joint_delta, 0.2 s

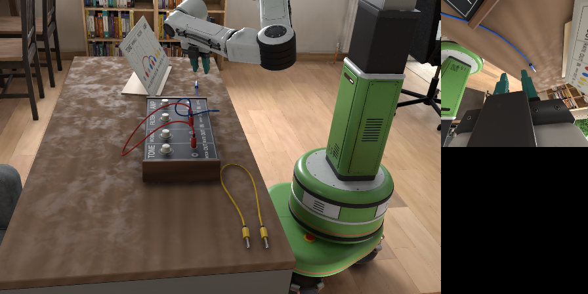R joints -89 76 103 136 -94 -82 -110, 529 13 127, -19 -37 -91, 89 -46 0, 30. Torso joints 409. Base. Camera 667 1435 655, -13 -85 -50, -99 12 6

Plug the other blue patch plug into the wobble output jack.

R477418551490523560430500 B500500500
